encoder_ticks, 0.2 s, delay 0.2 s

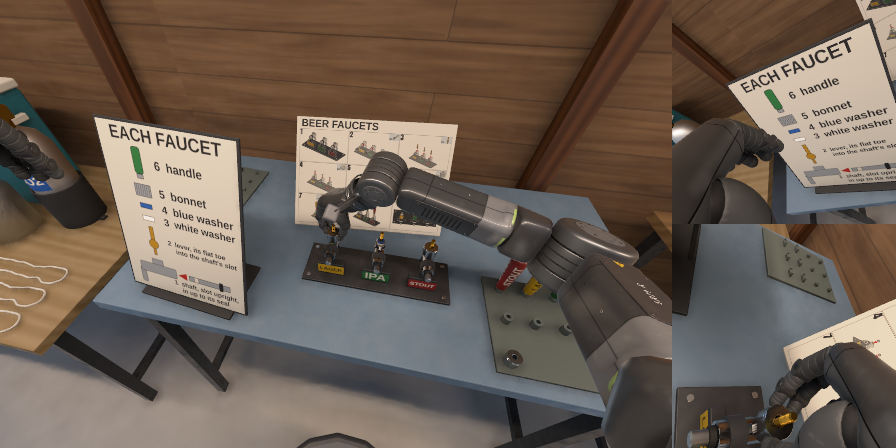R joints 64 35 -68 97 55 -65 25, 522 -84 128, -1 -1 -100, 83 56 -1, 21, tips 15 29 124, 24 66 125, 6 63 125, -10 40 59, -21 39 53. L joints 88 61 -36 127 86 -115 57, 341 270 423, 0 0 -100, -100 0 0, 96, tips 15 12 123, 21 -106 124, 4 -106 125, -13 -107 122, -28 -104 102. Torso joints 384. Base. Head -9 45. Camera 71 -13 618, 69 -11 -71, -16 -99 0
2773,2442,1274,3152,2672,1310,2328,21,15,29,124,24,66,125,6,63,125,-10,40,59,-21,39,53,3051,2742,1636,3496,3031,738,2697,96,15,12,123,21,-106,124,4,-106,125,-13,-107,122,-28,-104,102,384,0,0,2048,1941,2566

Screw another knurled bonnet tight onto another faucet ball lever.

2748,2321,1283,3166,2378,981,2883,8,16,34,123,23,63,124,6,62,124,-10,41,58,-21,40,52,3051,2742,1636,3495,3030,738,2697,96,15,12,123,21,-106,124,4,-106,125,-13,-107,122,-28,-104,102,384,0,0,2048,1941,2565
